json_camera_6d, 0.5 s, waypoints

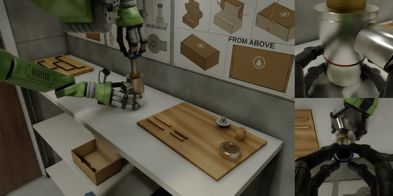R -50 -156 819, 9 88 48, -60 -33 73, 12, tips 19 -13 146, 18 15 146, -18 14 146, -18 -16 146. L -44 -6 894, 96 13 26, 18 44 -88, 56, tips 18 37 146, 18 -35 146, -18 -36 146, -18 38 146. Base. Camera 426, -3 -89 -45
{"right": {"position": [-0.050, -0.156, 0.819], "rotation": [-0.793, 0.352, -0.497, -0.602, -0.332, 0.726], "gripper": 0.012, "thumb": [0.019, -0.013, 0.146], "index": [0.018, 0.015, 0.146], "middle": [-0.018, 0.014, 0.146], "ring": [-0.018, -0.016, 0.146]}, "left": {"position": [-0.044, -0.006, 0.894], "rotation": [0.230, -0.888, -0.398, 0.182, 0.441, -0.879], "gripper": 0.056, "thumb": [0.018, 0.037, 0.146], "index": [0.018, -0.035, 0.146], "middle": [-0.018, -0.036, 0.146], "ring": [-0.018, 0.038, 0.146]}, "base": [0.000, 0.000, 0.000]}

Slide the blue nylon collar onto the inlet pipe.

{"right": {"position": [-0.049, -0.154, 0.822], "rotation": [-0.797, 0.294, -0.527, -0.603, -0.336, 0.724], "gripper": 0.000, "thumb": [0.018, -0.008, 0.144], "index": [0.018, 0.006, 0.142], "middle": [-0.018, 0.006, 0.143], "ring": [-0.018, -0.006, 0.142]}, "left": {"position": [-0.044, -0.006, 0.895], "rotation": [0.226, -0.889, -0.399, 0.182, 0.441, -0.879], "gripper": 0.041, "thumb": [0.018, 0.005, 0.137], "index": [0.019, 0.012, 0.124], "middle": [-0.017, 0.011, 0.125], "ring": [-0.017, -0.009, 0.129]}, "base": [0.000, 0.000, 0.000]}
